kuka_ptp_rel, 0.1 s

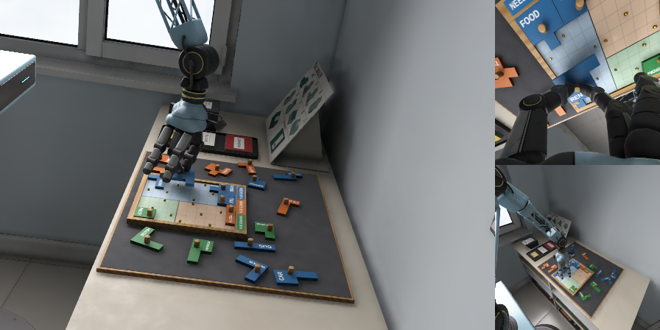R joints -53 47 -37 119 48 34 103, 568 196 87, -3 -5 -100, -53 -85 6, 9, tips 0 -18 176, 30 106 171, 0 14 178, -30 108 170. Torso joints 578. Base. Camera 622 -1199 706, 8 92 -39, 99 -2 15

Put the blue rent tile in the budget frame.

PTP_REL {A1 0.00, A2 0.46, A3 0.21, A4 0.04, A5 0.69, A6 -0.26, A7 0.74}
GRIP(0.0)
